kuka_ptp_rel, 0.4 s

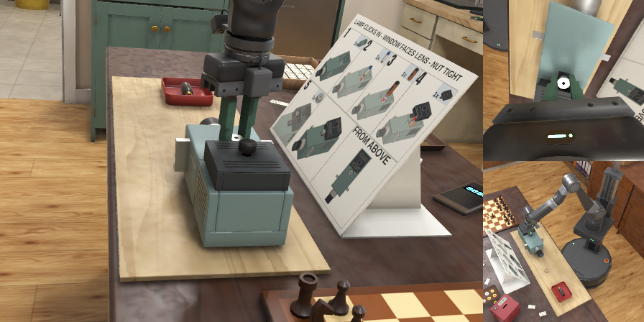R joints 34 44 78 2 59 63, 475 -350 129, 0 3 -100, 99 -13 0, 22. Torso joints 422. Base. Camera -54 -907 443, 64 65 -42, 74 -66 12

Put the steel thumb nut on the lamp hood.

PTP_REL {A1 -0.52, A2 0.08, A3 1.15, A4 -1.50, A5 -2.08, A6 1.29}
GRIP(12.8)
